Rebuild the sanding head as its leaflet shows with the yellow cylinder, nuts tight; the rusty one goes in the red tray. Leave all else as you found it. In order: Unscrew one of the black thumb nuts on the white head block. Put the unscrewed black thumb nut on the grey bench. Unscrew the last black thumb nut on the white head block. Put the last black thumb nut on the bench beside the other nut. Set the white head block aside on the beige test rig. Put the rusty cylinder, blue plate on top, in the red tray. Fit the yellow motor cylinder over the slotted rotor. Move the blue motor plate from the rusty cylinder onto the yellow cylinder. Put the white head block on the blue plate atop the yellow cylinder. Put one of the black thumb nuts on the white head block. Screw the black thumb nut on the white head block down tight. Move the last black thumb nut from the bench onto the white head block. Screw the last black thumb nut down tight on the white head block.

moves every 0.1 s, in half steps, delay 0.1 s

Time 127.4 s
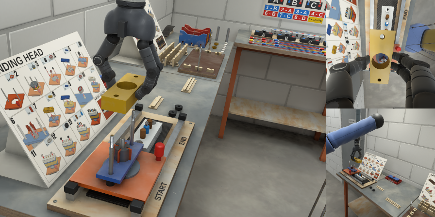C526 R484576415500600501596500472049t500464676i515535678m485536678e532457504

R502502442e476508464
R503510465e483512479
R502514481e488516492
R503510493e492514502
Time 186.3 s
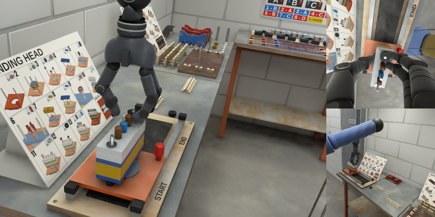C526 R485589415500600500599500484035t500471676i515533679m485524677e529465505

R486498474i500491498m500502500
R510498488i500490498m500502500
R537496502i500490498
R546496513i500492498
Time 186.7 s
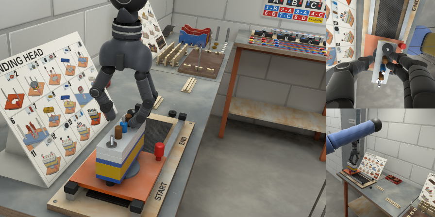C526 R485590411500600500599500483033t500471676i515527678m485527678e529465504

R540496516i500499500
R520498518i500503501
R506498517i500505501
R502500518t500503500
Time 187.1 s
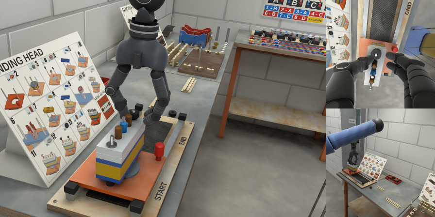C526 R491589415499600500599501484035t500468677i515525678m485528678e531465509

R506500519e511498514
R510498520t500505499
R512498518t500506499
R516498517t500508498
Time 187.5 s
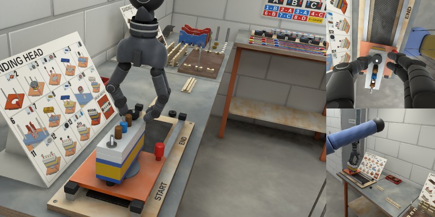C526 R492589419500600500599500484039t500466678i515527678m485528678e534465512

R515498515t500509498
R502498518t500509498
R482498520t500509498
R467498517t500504499
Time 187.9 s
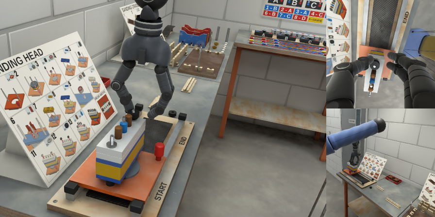C526 R493589424500600500599500484031t500474676i515527678m485528678e536465516

R461500510t500498500
R476500495t500496501
R494498481t500496501
R500496471m500496500
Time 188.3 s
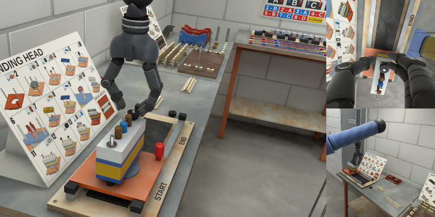C526 R487589425501600500599499484034t500473676i515527678m485532678e534466514

R495498468m500494499
R491498469m500492499e487496478
R492498471m500491499e487498478
R497498474m500490498
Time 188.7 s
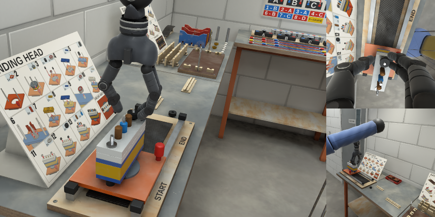C526 R486589420500600500599500484036t500472677i515528678m485533679e531465509

R501498473m500491498
R500498469m500493498
R495498466i500494499m500499500
R487498466i500492499m500503501
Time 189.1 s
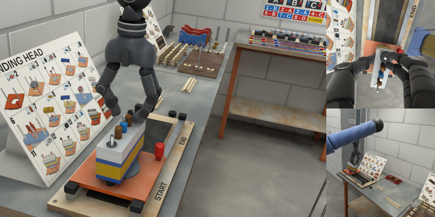C526 R485590416500600500599500484035t500472677i515534679m485524677e529465505

R486498472i500490498
R509496486i500489498m500502500
R533496503500498502500i500488498
R533496530500484502500i500492498
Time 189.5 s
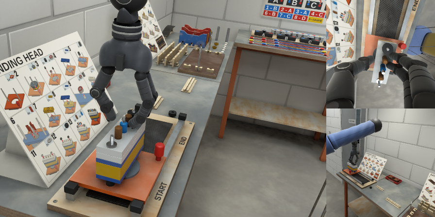C526 R485590411500600500599500484033t500472677i515526678m485527678e528466504

R518496547500466500500e527490539
R504498536500438500500i500501500e521486524
R500498510500418500500i500502500e509484502
R501498496500420500500i500505501e502486491
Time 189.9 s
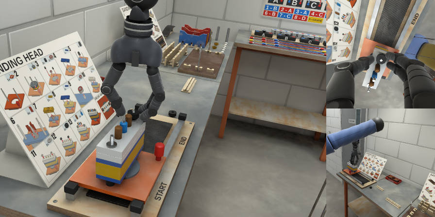C526 R488590419500600500599500517031t500472677i515523677m485528678e532463509

R503496493500436500500
R504498497500462500500
hold
hold
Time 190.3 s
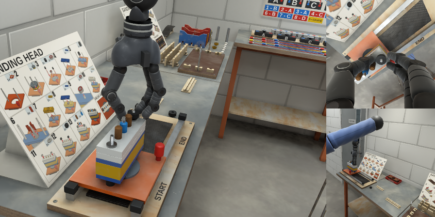C526 R488589418500600500585500552033t500472677i515527678m485528678e533461508

hold
hold
Rt500504500i500497500m500496500
Rt500510500i500490500m500489500
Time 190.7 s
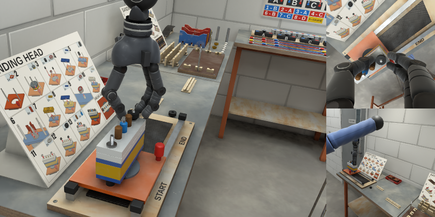C526 R488589419500600500585500552033t500472677i515527678m485528678e533461508

Rt500507498i500495499m500495499
Rt500502500i500499500m500498500
Rt500502499i500499500m500498499
Rt500514495i500490497m500489496
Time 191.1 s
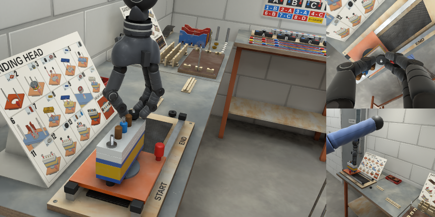C526 R488589418500600500585500552022t500477676i515521678m485522678e533461508

Rt500525489i500481493m500480493
Rt500529486i500479492m500477491
Ri500481492
Rt500528486
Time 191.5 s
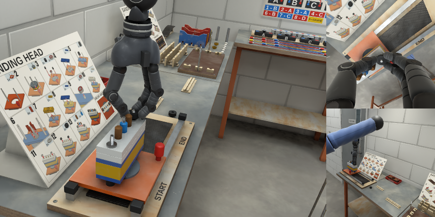C526 R488590418500600500585500552015t500480676i515517676m485518677e533461508

R504496497502506500500
R502496498502538500500
R502496500500574500500e498518511
R502496500500592500500
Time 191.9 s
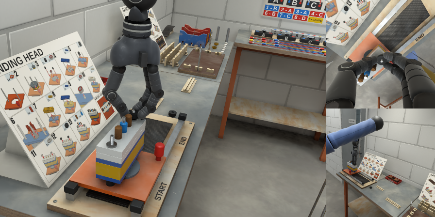C526 R488590419500600500596500528014t500481675i515517676m485518677e532462509

R502496500500596500500t500523489i500485494m500482493
R502496498500596500500t500522491i500486495m500483494e495528513
R504496497500592500500t500524488i500484493m500481492
R504496497500558500500t500527487i500482492m500478491
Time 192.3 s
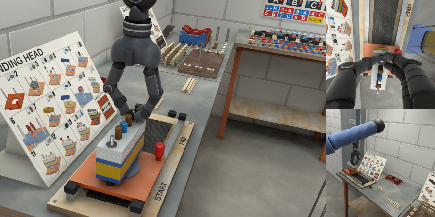C526 R488590419500600500592500461014t500481675i515516677m485519677e532467511

R501496496502522500500
R501496496
hold
Rt500521491i500486495m500483494
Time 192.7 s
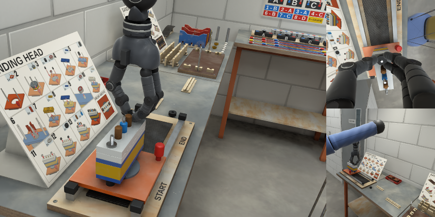C526 R488590419500600501588500453015t500481676i515516677m485519677e531468511

Rt500507497i500495498m500494498
Rt500499500i500501500m500501500
Rt500498500i500502500m500502500
Rt500497500i500503500m500503500
R501498496t500497500i500504500m500504500
Rt500494500i500507500m500505500
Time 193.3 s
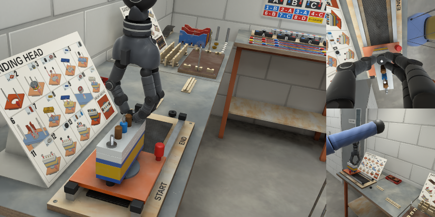C526 R488589419500600501588500453022t500477676i515520677m485523678e531468511

Ri500508501
hold
Rt500499501i500503501
R502498498500494500500
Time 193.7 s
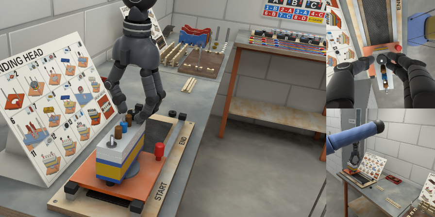C526 R488590419500600501588500452032t500472676i515527678m485526678e531468511

R502498498500462500500e504490501
R502498498500426502500
R503496495500408502500
R503496495500404500500t500499500e505482493
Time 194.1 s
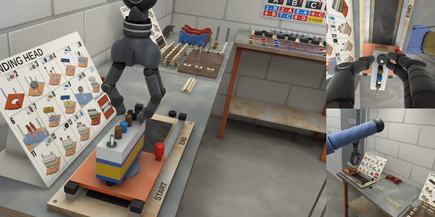C526 R488590419500600501600500495032t500472677i515528678m485526678e532465509

R502498498500404500500
R502498498500412500500
R503496495500444500500e504490497
R502498498500478500500
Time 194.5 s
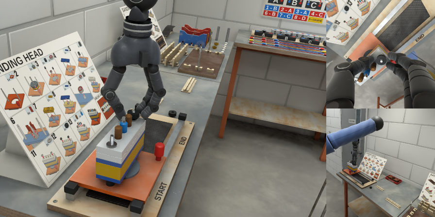C526 R488589418500600500586500551033t500471677i515528678m485526678e533461508

hold
hold
hold
R502496498500500500500t500509500i500492500m500492500
Rt500504499i500498500m500499500
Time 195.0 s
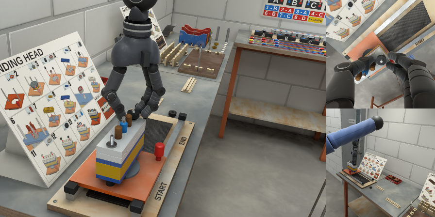C526 R488590419500600500585500552033t500471677i515527678m485526678e533461508

Rt500513496i500491498m500491498
Rt500505500i500495500m500496500
Rt500498501m500500501
R504498497i500497501m500502501
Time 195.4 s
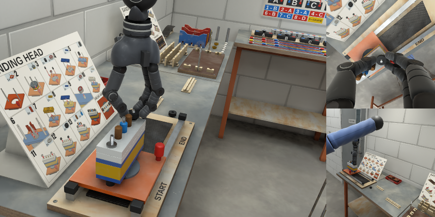C526 R488589419500600500585500552019t500479676i515519678m485522678e533461508

Rt500509497i500495498m500493498
Rt500521491i500487494m500484494
Rt500524490i500485493m500482493
Rt500520491i500487494m500485494
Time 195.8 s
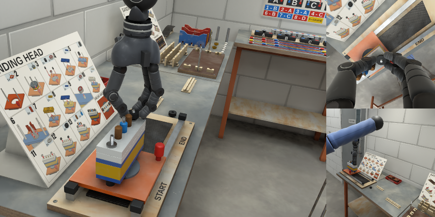C526 R488590418500600500585500552016t500480676i515517677m485520677e533461508

Rt500522490i500485494m500483494
Rt500525488i500482492m500481492
R502496498500520500500t500528486i500480491m500479491
R502496498500558500500e498514509
R502494500500584500500i500481492
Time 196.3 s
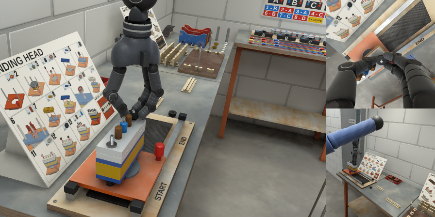C526 R488590418500600500590500543014t500481675i515516676m485519677e533462508

R504494499500594500500t500524489i500484493m500481493
R504494497500598500500t500526487i500483493m500479492e494524511
R504494497500600500500m500478491
R503496495502578500500
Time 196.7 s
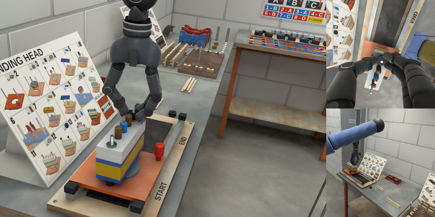C526 R488590419500600500597500477014t500481675i515515676m485520677e532466511

R503494493500540500500
R502494491500514500500
Rt500527487i500487494m500476490
hold
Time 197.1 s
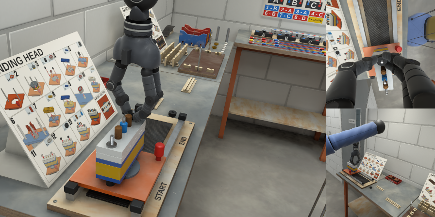C526 R488590420500600500588500453013t500481675i515512676m485521678e532468512

Rt500514494i500494497m500487495
Rt500499500i500499500m500499500
Rt500498500i500501500m500501500
Rt500498500i500503500m500502500
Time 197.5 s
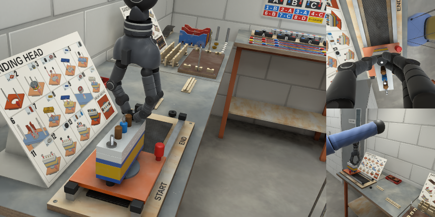C526 R489590420500600500588500453017t500478676i515513676m485522678e532468511

Rt500498500i500505500m500504500
Rt500493500i500514501m500508500
R498496492t500491500i500517501m500506500
Rt500494500i500517501m500503500
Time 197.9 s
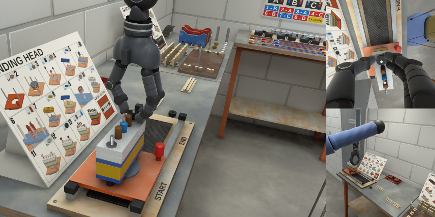C526 R488589419500600500588500452032t500472676i515524677m485529678e531468511

Ri500507501
Ri500500501
R502490500
R504478497
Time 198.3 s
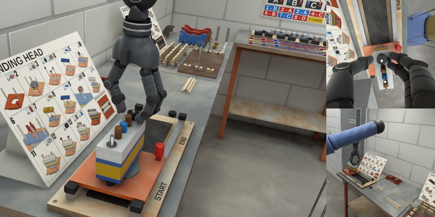C526 R488589419500600500588500452038t500469676i515530678m485529678e532468511

R504456499t500500501e515474503
R505434503e527452502
R510432516500498500500e542430505
R518444537500496500500e549440520
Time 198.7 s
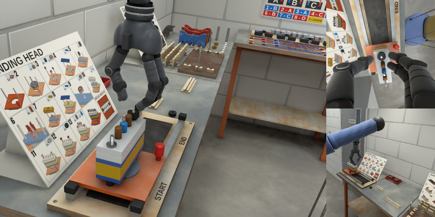C526 R489578421500600500588500453038t500469677i515530678m485529678e537457512

R526466564500496500500e553472548
R533486589500494500500e561498577
R539498606500492500500e568510588
R544502613502492500500e574514591
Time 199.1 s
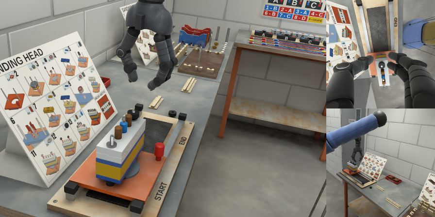C526 R495574438499600500590501457038t500469677i515530678m485529678e551454526

R546502613502492500500e580516589
R546500611502492498500e586518586
R546500611502492498500e589520581
R544500613502490500500e593526581
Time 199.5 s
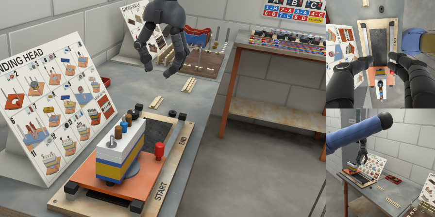C526 R505575463500600500593500462038t500469677i515530678m485529678e569457544

R544500613502490500500e594530576
R542502614502492500500e595532572
R541516606502492500500e587540563
R539532598502494500500e575552556
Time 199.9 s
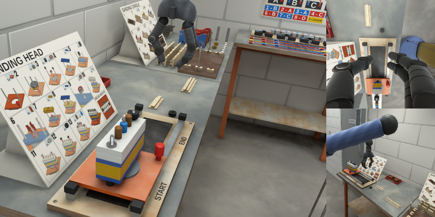C526 R514577487499600499595500469038t500469677i515530678m485529678e589464560

R533556581502494500500e555570550
R523578561
R514600536502498500500
R508614517e486558513
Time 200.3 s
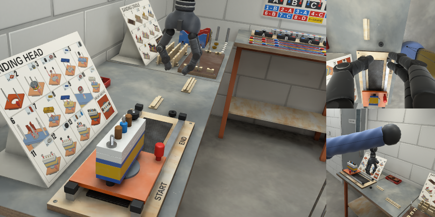C526 R519593500500600499596500472038t500469677i515530678m485529678e597478568

R505614505e477554507
R502606500502500502500e475552505
R502584498e478542503
R501554496e489538504
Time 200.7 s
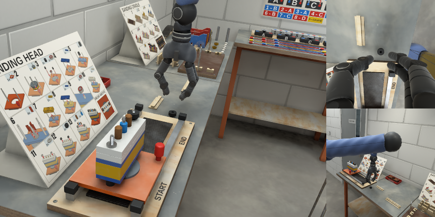C526 R519615502501600500596499472038t500469677i515530678m485529678e591487569

R503526495e502534510
R503510495
R502500498
R500498498
